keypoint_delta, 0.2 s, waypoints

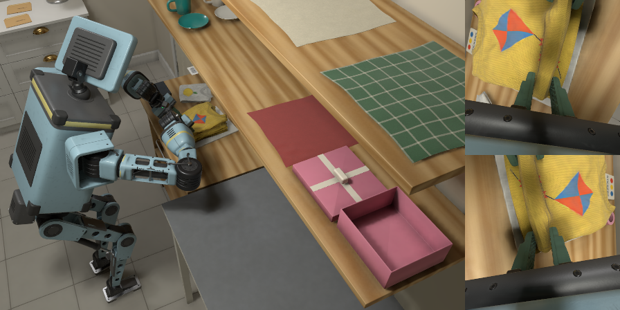R -227 1373 1526, 28 79 55, 70 -56 44, 24. L -287 1374 1628, 60 80 2, -71 55 -45, 24. Base. Camera 1449, -2 71 71, 100 2 0

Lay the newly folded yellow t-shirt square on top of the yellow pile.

R498493495496502499502498503 L494494500499501497505495501 B500500500
